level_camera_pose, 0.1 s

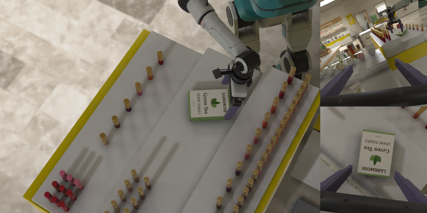R 119 1610 797, -21 98 -1, 0 1 100, 128. L 778 1468 1140, -57 27 -78, -74 25 63, 128. Camera 1675, -7 90 43, 100 7 0
R530903449479598499500501600128 L695867535443527422426525563128

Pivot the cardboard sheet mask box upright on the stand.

R529909450479598499498501600128
